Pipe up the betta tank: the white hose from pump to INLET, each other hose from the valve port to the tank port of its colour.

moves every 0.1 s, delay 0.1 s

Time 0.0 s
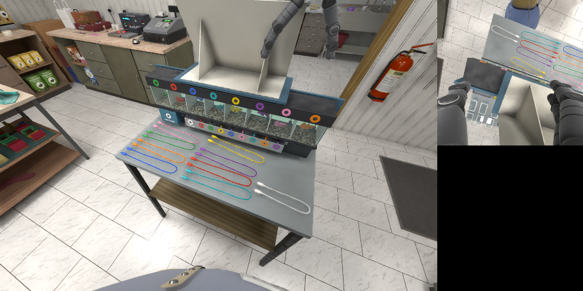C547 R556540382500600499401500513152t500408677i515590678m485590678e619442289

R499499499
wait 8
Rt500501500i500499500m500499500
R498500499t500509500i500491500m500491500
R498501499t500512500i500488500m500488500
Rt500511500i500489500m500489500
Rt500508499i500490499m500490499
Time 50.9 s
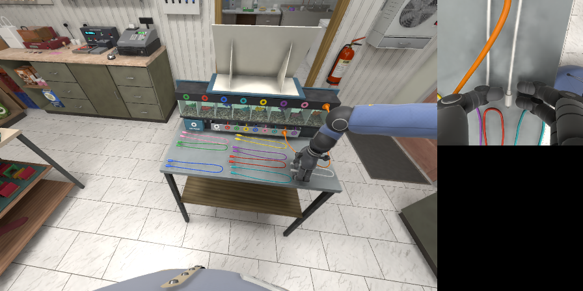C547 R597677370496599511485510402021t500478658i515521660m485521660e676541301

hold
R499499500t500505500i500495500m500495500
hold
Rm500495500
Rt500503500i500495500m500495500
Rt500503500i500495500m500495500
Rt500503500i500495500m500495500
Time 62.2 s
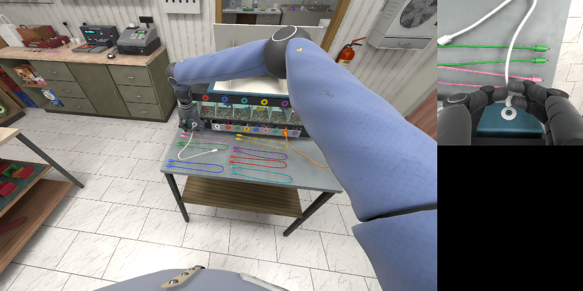C547 R460662433502599510401500517000t500485660i515504660m485512661e544537367

R501500507500499500500
R500500505
R500499504
hold
hold
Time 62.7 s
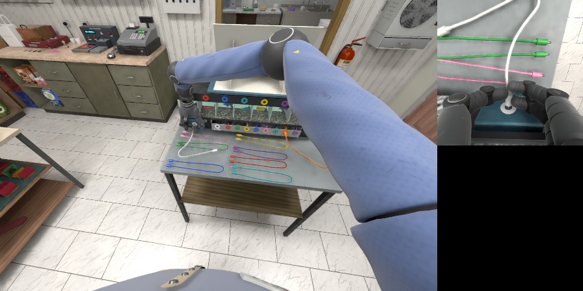C547 R461662436501600509401500516000t500485660i515504660m485512661e542538367

hold
Rt500523483i500482488m500480488
R501498502t500524482i500482487m500479487
R501498502500499500500t500525482
R501497503i500482487
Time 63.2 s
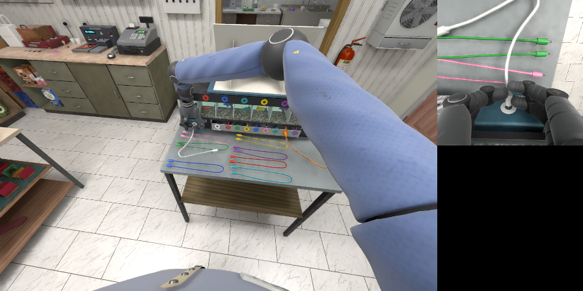C547 R461662437501600509401500515000t500485660i515504660m485512661e542538367

R501497505
R501498507i500481487m500478487
R502498510
R502497512
R501498509
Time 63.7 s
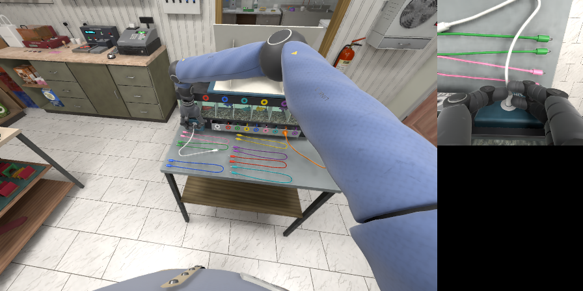C547 R461662439501600509401500515000t500485660i515504661m485512662e541539368

R501498508
R501498504
R501498501
R501498500e497499500
Re497497499
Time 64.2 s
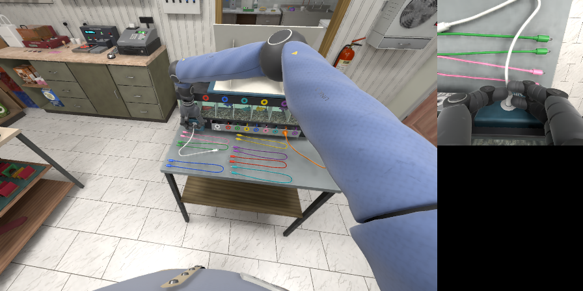C547 R461662438501600509401500515000t500486660i515504661m485512662e542539367

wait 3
R500499500m500478486
R500499499t500518487i500489491m500485490
Rt500504494i500505497m500498495
Rt500493498i500516499m500507498
Rt500491499i500517500m500509499
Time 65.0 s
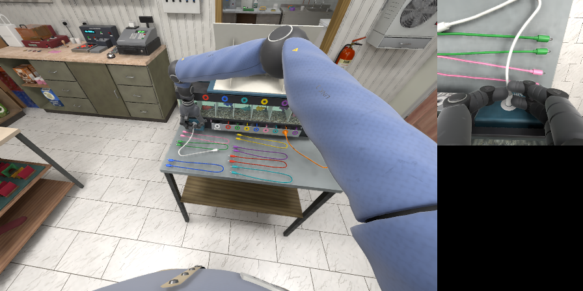C547 R461662438501600509401500515002t500485659i515507659m485513660e542537367

R500496498t500491500i500515501m500509500
R500490496t500496501i500506501m500505501
R501485494500501500500i500501500m500501500
R505484488500504500500t500501500
R510488482500508500500t500501500
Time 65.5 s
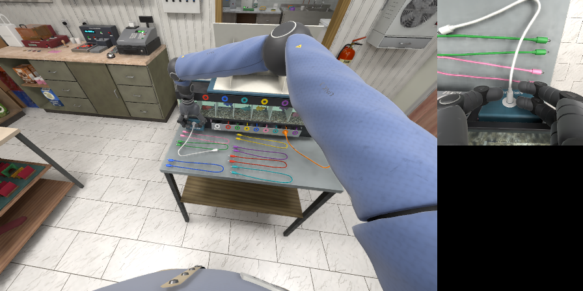C547 R461658437501600510401500516023t500477659i515522660m485522660e543534366

R517496475500514500500i500499500
R523505469500519500500
R528510465500524500500e531501501
R529510463499527500500e526497500
R525510467499528500500e523504500
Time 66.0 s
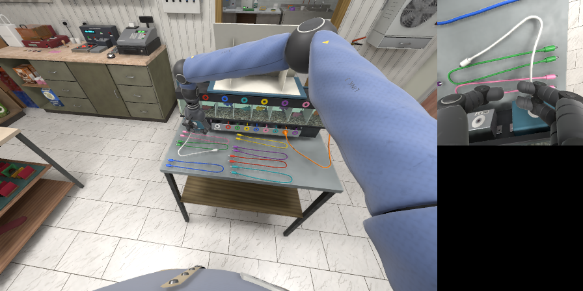C547 R474659421505599510413499549021t500478659i515521660m485521660e562532367

R521511473499529500500e515505500
R516511479499529500500e505501500
R511510484499529500500e503507501
R508510487500527500500e504516502
R507509489500524500500e504518502
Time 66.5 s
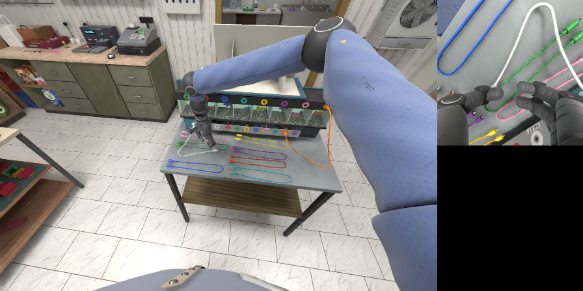C547 R483665409508599506447500585021t500478659i515521660m485521660e568534367

R506507490499519500500e505514501
R504504492500514500500
R502503493500510499500
R500502494500507499500
hold
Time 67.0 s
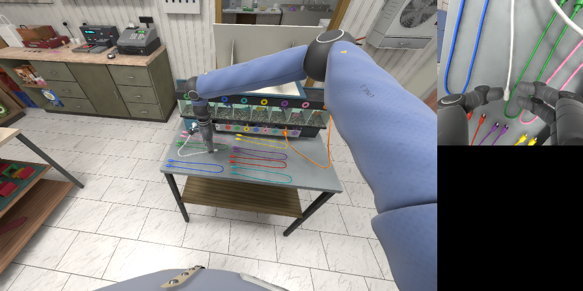C547 R487669404510599502480500598021t500478659i515521660m485521660e571540367

hold
hold
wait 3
R498499499
hold
hold
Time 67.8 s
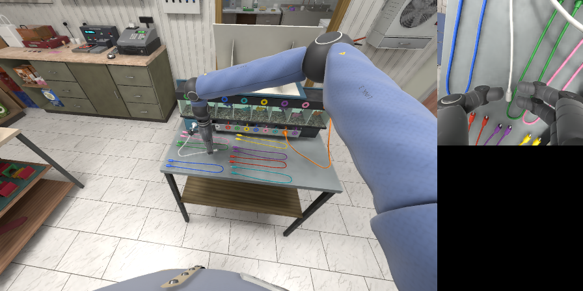C547 R486669404511599502481500598021t500478659i515521660m485521660e571540367

hold
R505505499502500504500
R510510499503500508500
R510512498502501508500
R506511496501502506500
R501508492501504502500
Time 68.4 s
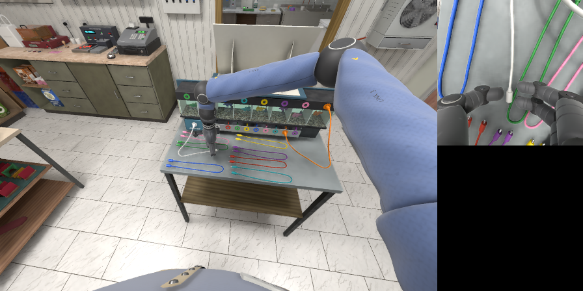C547 R489674403501600505483495598021t500478659i515521660m485521660e583545366

R498503489501506497500
R497502487501506494500
R498501488501506492500
R500500493500504494500e482498503
Re493498501
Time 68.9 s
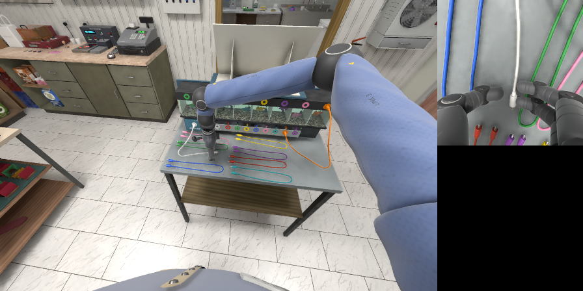C547 R490676398509599506492494600021t500478659i515521660m485521660e577546367

hold
hold
hold
hold
hold
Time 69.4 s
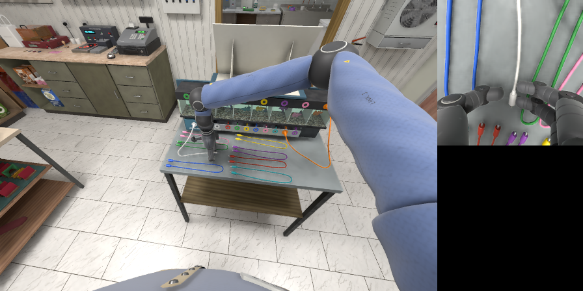C547 R490676398510599506493495600021t500478659i515521660m485521660e576545367

hold
R498499503
R498499506
hold
R499499501
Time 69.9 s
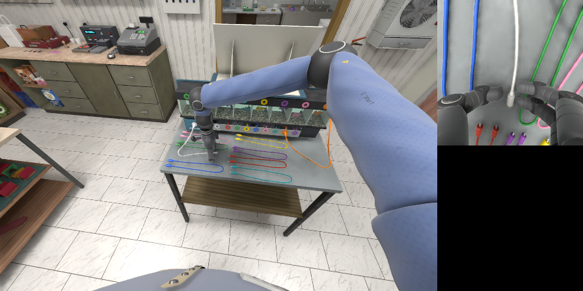C547 R490676400510599506493495600021t500478659i515521660m485521660e576545367

hold
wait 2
R500500500t500505500i500495500m500495500
R502501500
Rm500495500
Rt500503500i500495500m500495500
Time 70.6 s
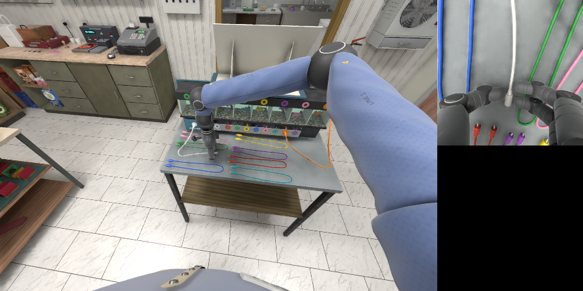C547 R491677400510599506493495600012t500482659i515517660m485517660e576545367

Rt500503500i500495500m500495500
Rt500503500m500495500
Rt500504500i500495500m500495500
Rt500499500i500495500m500501500
Ri500495500
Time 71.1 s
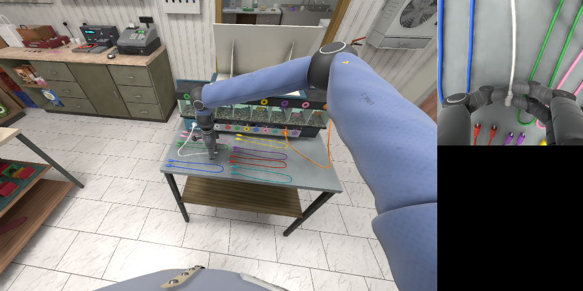C547 R490677400510599506493495600005t500484659i515511661m485513661e576545367

Ri500494499m500501499
Ri500494499
Ri500495500
Rt500503499i500499500m500499500
R499498499t500505498i500499499m500497499
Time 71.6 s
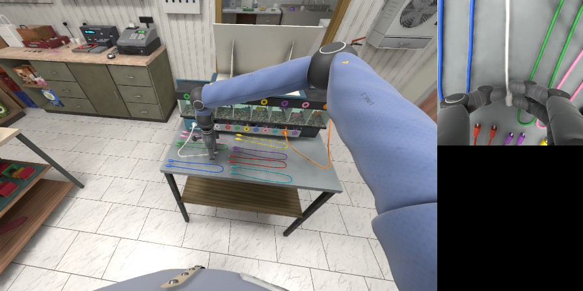C547 R490677400510599506493495600005t500483659i515506661m485514660e576545367

R499496499i500499498
R499492500
R498485500t500504498m500496498
R497480499499500500500e499486499
R496480499498500500500i500497498e493478499
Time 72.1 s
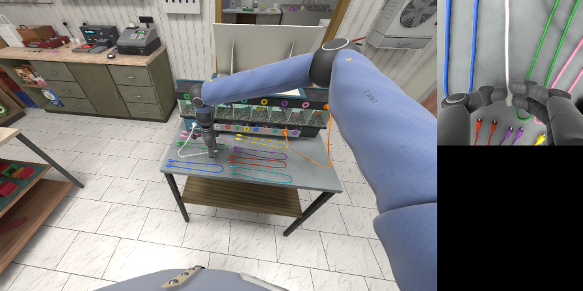C547 R490671400510599506493495600003t500484659i515507660m485514660e576541367

R495483498498500499500t500504498e489476499
R496489499e490486500
R498496499499500500500e497497500
Re500501500
hold
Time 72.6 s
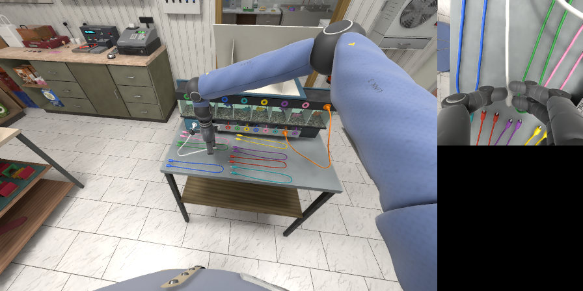C547 R489667400510599503493498600003t500484659i515507660m485514660e574534366

Rt500505497
hold
Ri500496498m500495498
hold
hold
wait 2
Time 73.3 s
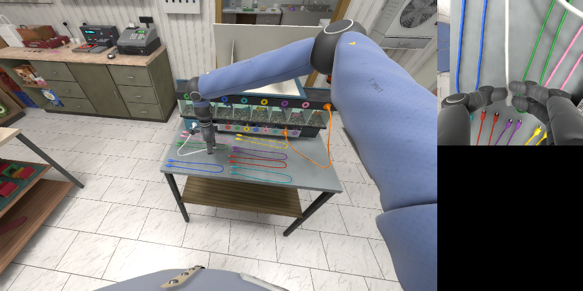C547 R489667400510599503493498600003t500484659i515507660m485514660e573534366

hold
hold
hold
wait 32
R500493505500497500500t500506497i500495498m500494498
R502488510500493500500t500510494i500492495m500491495
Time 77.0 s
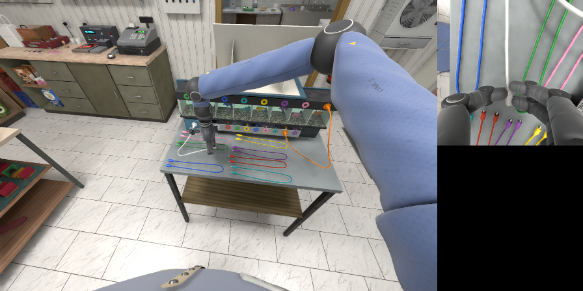C547 R489666401510599503491498600003t500484659i515507660m485514660e573533366

R504490515500487499500t500514492i500490494m500489494
R504495518500480498500i500490494m500488494
R502498513500474499500t500515491i500489493e494490499
R500499506500471499500t500516490i500488493m500486493
R499498505501469498500t500518488i500487491m500484491
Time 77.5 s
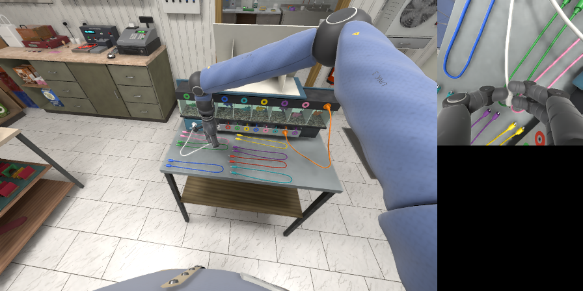C547 R491663408510599506457499590001t500485659i515505660m485514661e572528365

R499497509501469498500i500486492e494490499
R500493515500469499500t500518488e496487498
R502488521500469499500m500483491e498485497
R503482523501470499500t500519488e500483496
R504482522501473499500i500486491e501484496
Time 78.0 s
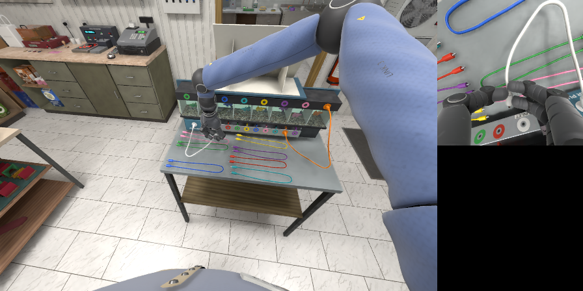C547 R492659418506599512411500546001t500486659i515504660m485514661e571518363

R504491520501479500500e500492498
R503504516500486500500e499504501
R501512512500492500500t500518488i500487491
R501514508t500514491i500489493m500486493
R500509503501499500500t500511493i500492495m500489495
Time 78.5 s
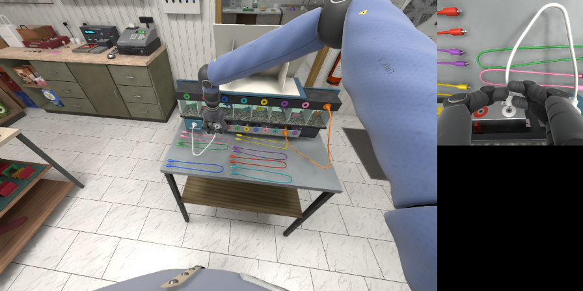C547 R494661427503599514403500523001t500486660i515504660m485514661e570517363

Rt500510494i500493496m500490495
hold
hold
hold
hold
R501498504501499499500
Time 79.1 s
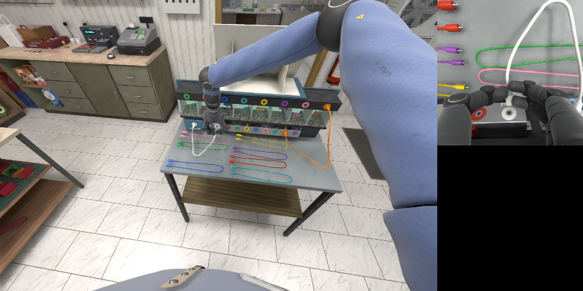C547 R494662427503599514403500523001t500486660i515505661m485513661e570519364

R502497508501498499500
R501498508501498500500
R501500506
R501500505
R500499504
